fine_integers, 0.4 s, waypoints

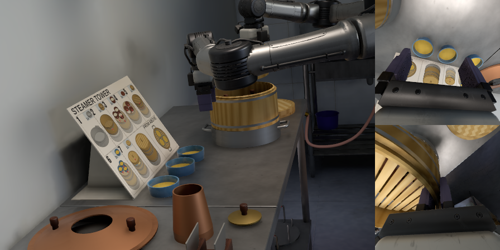R 509 -279 258, 1 -1 -100, -51 -86 1, 13. L 571 86 194, 0 0 -100, -23 97 0, 94. Base. Camera 26 1503 557, 39 -88 -27, -92 -36 -13
50858,-27872,25809,30193,-8323,214,1300,57073,8643,19353,3693,-31196,-48,9392,0,0,0

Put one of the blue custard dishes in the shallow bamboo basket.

48881,-25822,25904,30525,-7410,127,0,59814,17331,14742,5775,-30914,0,9392,2,-13,-4
